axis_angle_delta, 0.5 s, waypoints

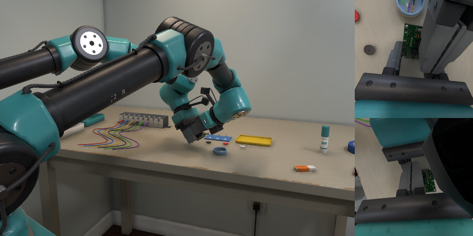R 793 0 82, 2 82 -58, 100 -1 1, 1. L 807 14 44, 0 -57 -82, -100 1 0, 39. Camera -128 -696 398, 74 63 -23, 65 -76 1

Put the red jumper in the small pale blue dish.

right position: 0.0 0.0 1.2; rotation: -0.44 0.85 -0.29 0.1; gripper: 0.0
left position: 0.0 0.0 0.0; rotation: 0.12 0.12 0.99 0.1; gripper: 0.1
